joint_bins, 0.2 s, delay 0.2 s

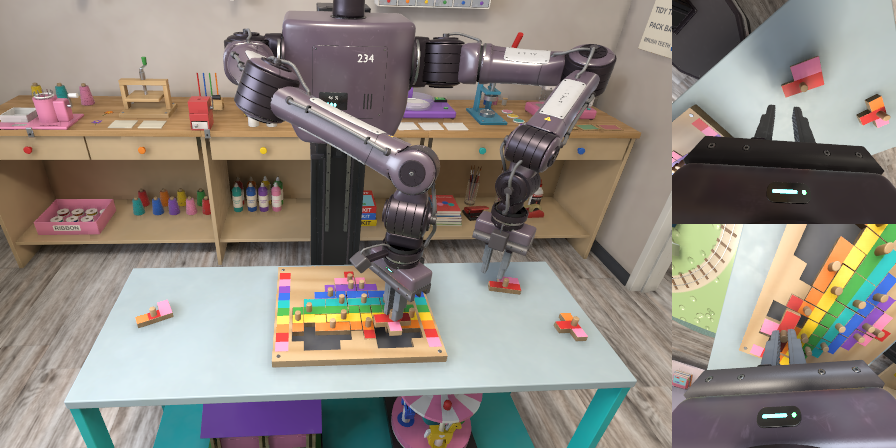R joints 94 -9 -112 58 -73 15 36, 527 67 78, 0 -1 -100, -85 -53 1, 11. L joints 101 69 -120 117 -71 -5 97, 391 311 64, 0 -1 -100, 62 79 -1, 24. Torso joints 707. Base. Camera 1133 -96 651, -84 7 -53, 6 100 3

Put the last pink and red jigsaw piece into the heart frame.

126 123 126 121 128 129 127 0 126 130 127 125 131 128 125 57 128 128 128 128
